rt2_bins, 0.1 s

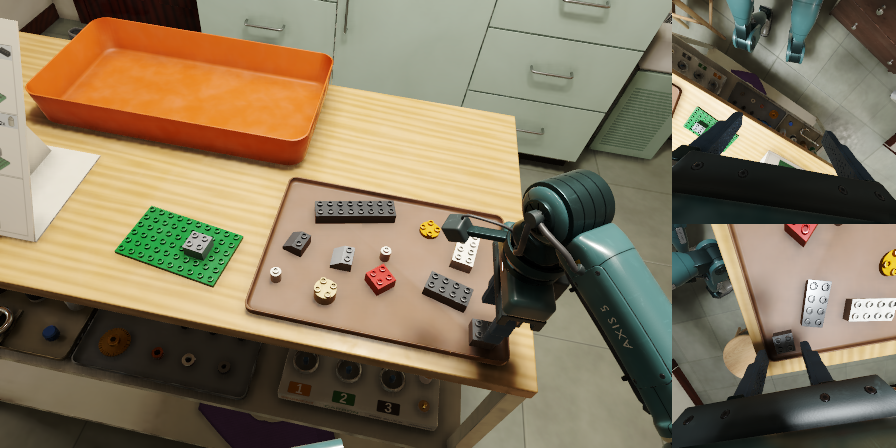R 295 -488 64, 0 0 -100, 93 -35 0, 45. L 332 119 217, 0 0 -100, 0 100 0, 110. Base. Camera 57 -202 589, 61 -17 -78, -19 -98 7

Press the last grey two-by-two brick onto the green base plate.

0 128 128 127 128 128 128 150 128 128 128 128 128 128 0 128 128 128
